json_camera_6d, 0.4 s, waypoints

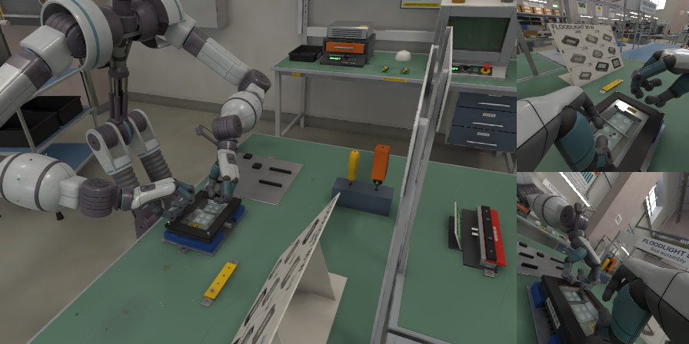R -213 114 1094, 57 60 57, 76 -65 -7, 5, tips 24 40 133, 26 76 135, 9 54 93. L -144 92 1196, -40 90 20, -56 -41 72, 5, tips 24 -40 133, 27 -77 135, 8 -54 93. Base. Camera 1550, -3 -86 -51
{"right": {"position": [-0.213, 0.114, 1.094], "rotation": [-0.326, -0.473, 0.818, 0.758, -0.648, -0.074], "gripper": 0.005, "thumb": [0.024, 0.040, 0.133], "index": [0.026, 0.076, 0.135], "middle": [0.009, 0.054, 0.093]}, "left": {"position": [-0.144, 0.092, 1.196], "rotation": [-0.730, -0.175, -0.661, -0.558, -0.407, 0.723], "gripper": 0.005, "thumb": [0.024, -0.040, 0.133], "index": [0.027, -0.077, 0.135], "middle": [0.008, -0.054, 0.093]}, "base": [0.000, 0.000, 0.000]}

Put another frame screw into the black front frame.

{"right": {"position": [-0.213, 0.114, 1.095], "rotation": [-0.326, -0.473, 0.818, 0.758, -0.649, -0.074], "gripper": 0.005, "thumb": [0.024, 0.040, 0.133], "index": [0.026, 0.076, 0.135], "middle": [0.009, 0.054, 0.093]}, "left": {"position": [-0.156, 0.098, 1.188], "rotation": [-0.730, -0.174, -0.661, -0.558, -0.407, 0.723], "gripper": 0.005, "thumb": [0.024, -0.040, 0.133], "index": [0.027, -0.076, 0.135], "middle": [0.008, -0.054, 0.094]}, "base": [0.000, 0.000, 0.000]}
